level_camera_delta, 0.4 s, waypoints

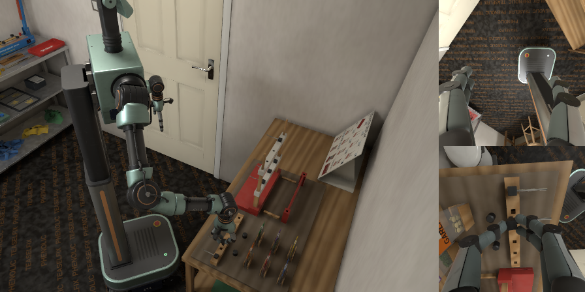R 78 1231 800, 0 100 0, -89 0 46, 13, tips 0 -16 145, 12 14 147, -12 14 147. L -275 1143 1490, -2 100 4, 30 4 -95, 126, tips 0 75 145, 12 -74 147, -12 -74 147. Base. Camera 1329, 3 66 75, 100 -5 0

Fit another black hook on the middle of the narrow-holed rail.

R598397545499503483488t500507497i500493498m500494498 L500500500 B500500500
